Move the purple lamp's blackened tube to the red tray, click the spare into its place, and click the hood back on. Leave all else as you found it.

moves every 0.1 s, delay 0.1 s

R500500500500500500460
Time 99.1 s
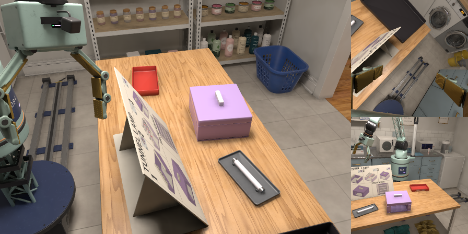C539 R440598362503592461434473430176e366439443

R500494501500500500460
R501484501500500500460
R505472505500501499460
R510464510500502499460
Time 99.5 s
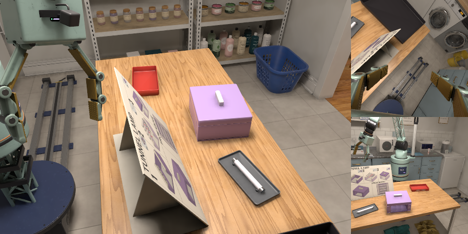C539 R441592363504592461433473430136e363437445

R520464519500504498460
R528471528500506497460
R536484535500507496460
R539495538499507495460
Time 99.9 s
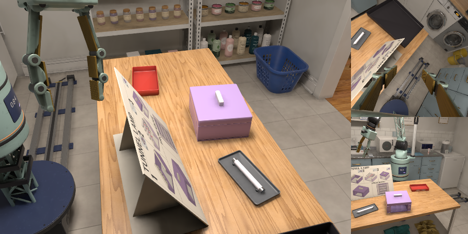C539 R451579373504592461427476436078e362435453

R540504539499507495467
R540510539500507495500
R539513538500507495500
R539514538500506495500
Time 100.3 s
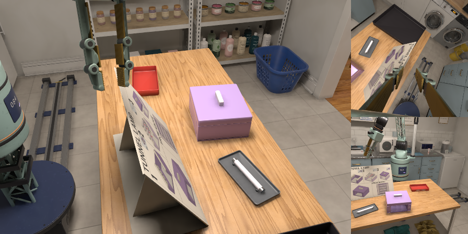C539 R467582389506591458419480445045e372438458

R539515539499506495500
R539515538499506494500
R538514538499507494500
R538514538499507494500
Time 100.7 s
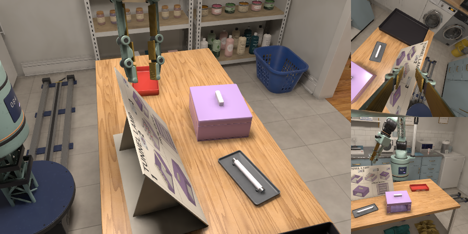C539 R483588405507589455413484454045e384443464

R539515538499506495500
R538515538499506495500
R538514537499506495500
R538514538498506495500
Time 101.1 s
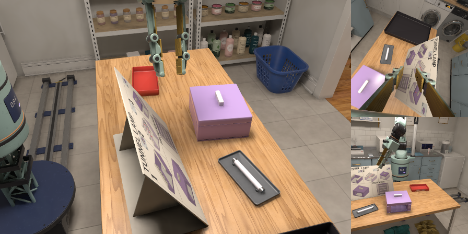C539 R499594420507588452408488463045e398450471

R539514538498506495500
R539515538498506495500
R538516537497506495500
R537519537497506495500
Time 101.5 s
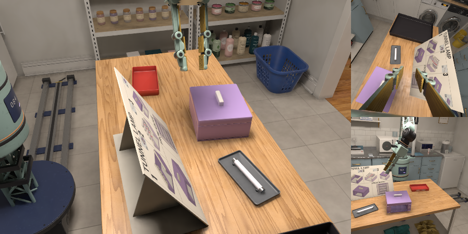C539 R515599436507585449404492473045e412460480

R536523536497506495500
R534527533497506495500
R531534530497506495500
R527540526497506495500
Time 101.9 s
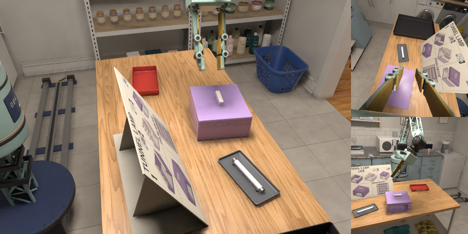C539 R529611450506583444401496484045e426474490

R521543520497504495500
R515544514498503496500
R508538508
R503528502
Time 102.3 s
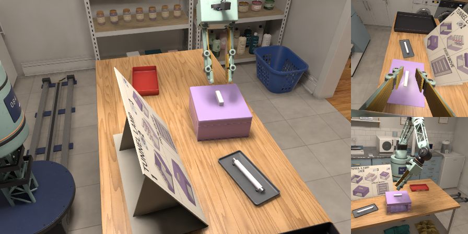C539 R536628457505581441401499490045e438488496

R500516500500499499500
hold
hold
hold
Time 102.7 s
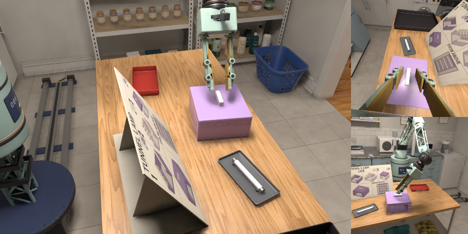C539 R536632457506580441401500489045e439490496

R500501499
R501507500
R502512500
R502516500
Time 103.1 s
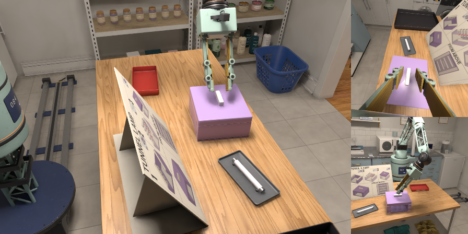C539 R536634457506581441401500489045e440491496

R501516500
R500513500
R500510500
R500505500
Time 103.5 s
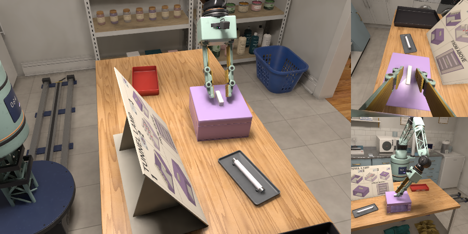C539 R536640457506580441401500489045e443494497

hold
hold
R500500500500500500460
R500500500500500500460
R500500500500500500460
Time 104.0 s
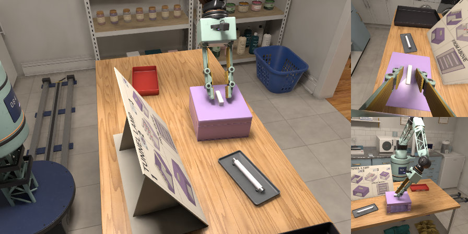C539 R536640457506580441401500489043e443495497

R500500500500500500462
R500500500
hold
hold
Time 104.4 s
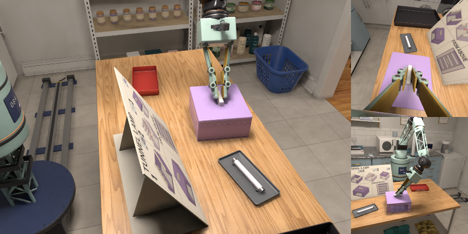C539 R536640457506580441401500489015e443495497

hold
R500499500
R500498500
R500496500
R500494500
R500491500
R500493500
R500491500
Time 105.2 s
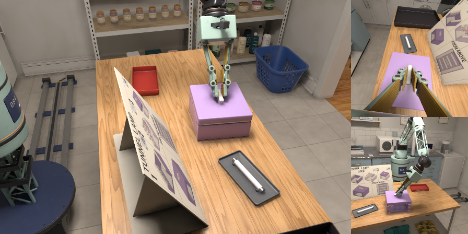C539 R536638457506581441401500489015e442493496

R500488500500500500500
R500486500
R500489500
R500493500
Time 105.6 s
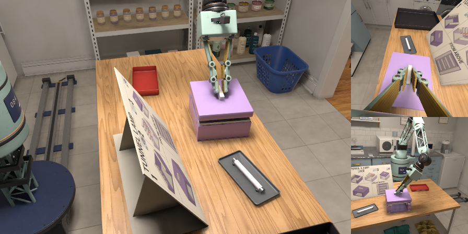C539 R536634457506581441401500489015e440490496

hold
hold
hold
R497500510
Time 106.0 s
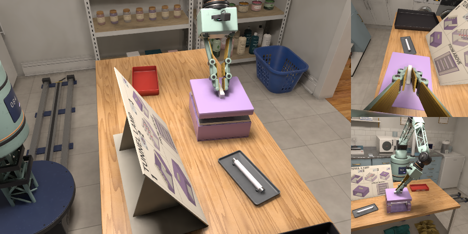C539 R536632457506581441401500489015e440490496

R495500522
R491500537
R489501547
R487502553
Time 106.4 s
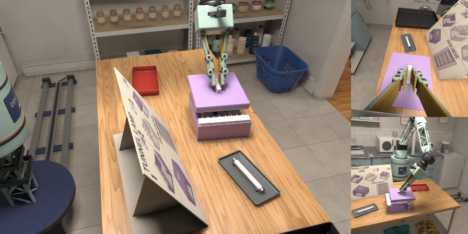C539 R533633470507580441401500489015e438489504

R487502556
R487502556
R487502556
R487502556
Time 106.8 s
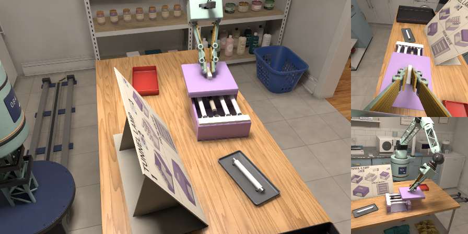C539 R528634493507580441401500489015e435490518

R487502557
R487501557
R487502556
R487503556
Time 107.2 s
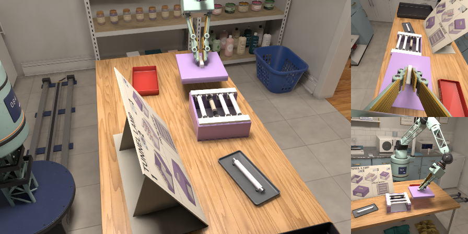C539 R522634516507580441401500489015e432492532

R487506556
R487510556
R487516554500500500500
R489525548
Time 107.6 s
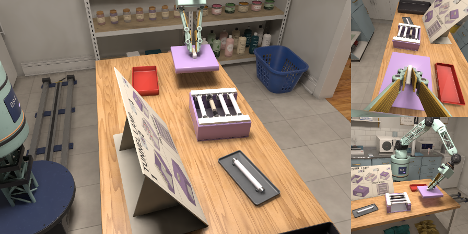C539 R517638539506580441401500489015e429497546

R490534541
R494539527
R497538513
R499530504
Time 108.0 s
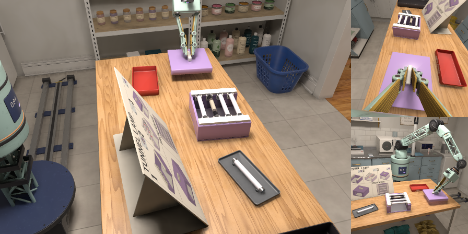C539 R514653551506579439401500489015e431509556

R500520500
R500508499
hold
hold
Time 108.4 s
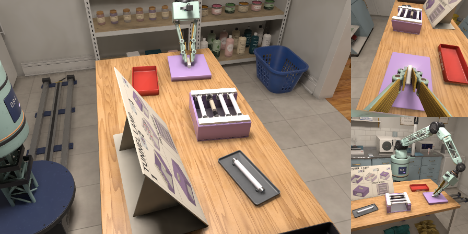C539 R514658551506580441401500489015e433511556

R500501500
hold
hold
R500501500501500500521
hold
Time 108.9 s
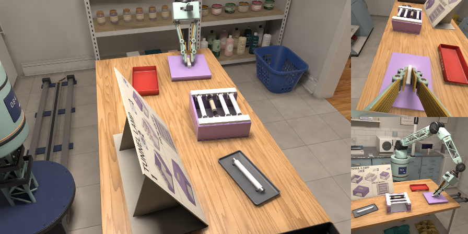C539 R514658551506580440401500489015e433512556

hold
hold
hold
hold
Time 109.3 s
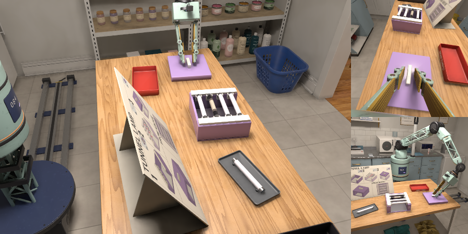C539 R514658551506580441401500489036e433511556

R500494500
R500485500
R501478495
R503476486
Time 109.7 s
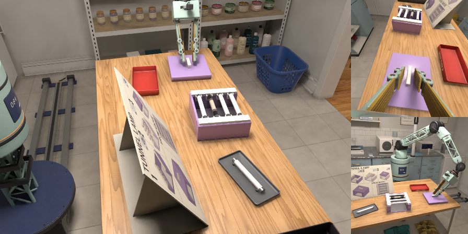C539 R514654551507580441401500489036e431508555

R506479473500500500490
R507483460
R509488450
R510489446
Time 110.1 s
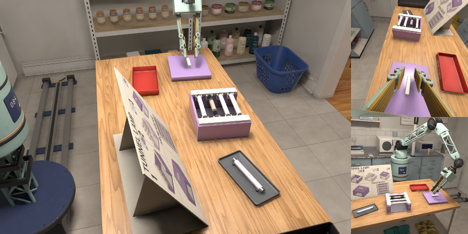C539 R516646539507581441401500489032e432500545

R510491445
R510492445500500500500
R510493446
R510493446
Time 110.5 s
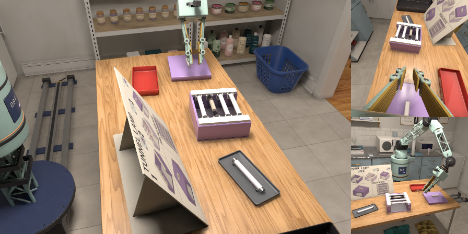C539 R520643516507581442401500489026e434494530

R510493446500500500500
R509494445
R510494445
R511493446
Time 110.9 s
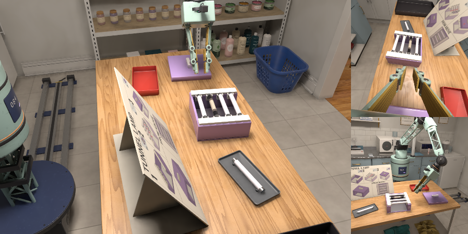C539 R524640493506582443401500489026e436491516

R511494446
R510495446
R509497447
R509500451
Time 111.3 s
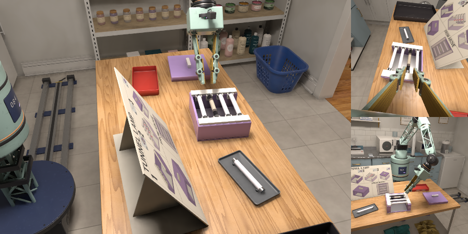C539 R529638471506582443401499489026e438489503

R507504461500500499500
R505508474
R503507486
hold
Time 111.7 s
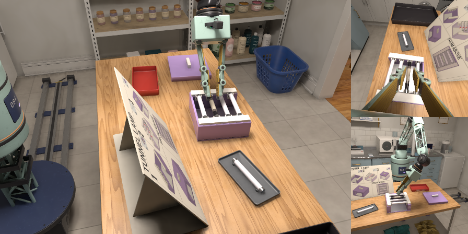C539 R531640456506582444401500490026e440491495

hold
hold
hold
R500510500
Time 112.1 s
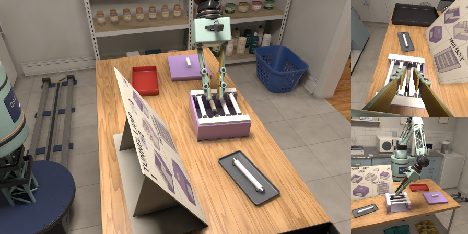C539 R531641456506582443401500489026e440491495

R500519500
R500523500
R500517500
R500508501
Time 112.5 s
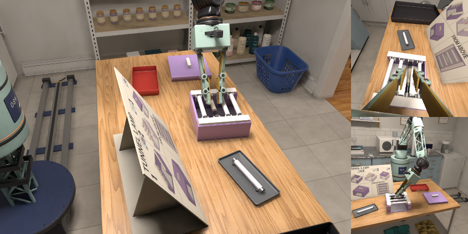C539 R531647456506582443401500490026e443495496

hold
hold
R500500500500500500474
hold
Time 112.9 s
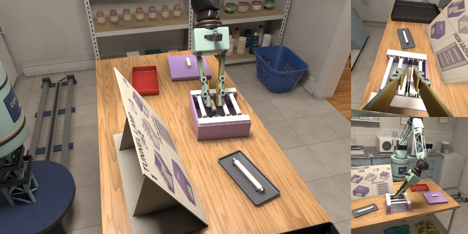C539 R531649456506582443401500489026e443496496

hold
hold
hold
hold
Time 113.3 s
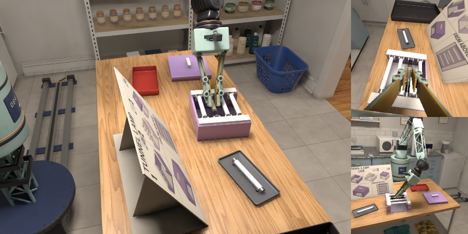C539 R531649456506582443401500489014e444496496

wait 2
R500499500
R500497500
R500496500
R500494500
R500494500
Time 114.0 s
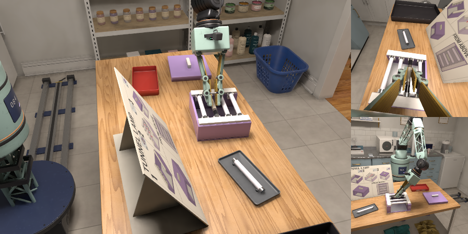C539 R531647456506582443401500489014e443495496

R500493500
R500491500
R500490500
R500489500
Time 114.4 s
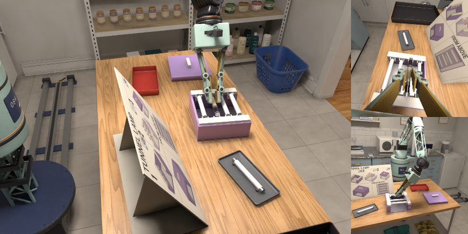C539 R531644456506582443401500489014e441493496

R500490500
hold
hold
hold
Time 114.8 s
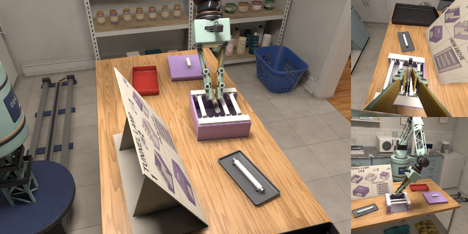C539 R531641456506582443401500489014e440491495

hold
R494495505
R487492512
R476492523
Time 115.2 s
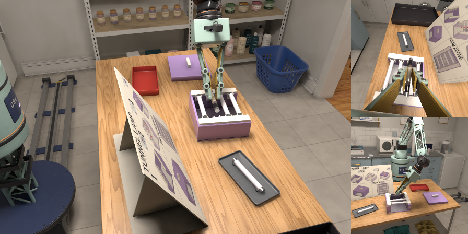C539 R529640458507582443401500489014e439489497

R469498531
R463503536
R460505538
R459508538
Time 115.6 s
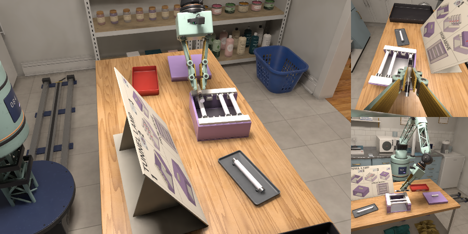C539 R515640472508581442401502488014e432482506

R459508538
R460509538
R460510539
R460510539
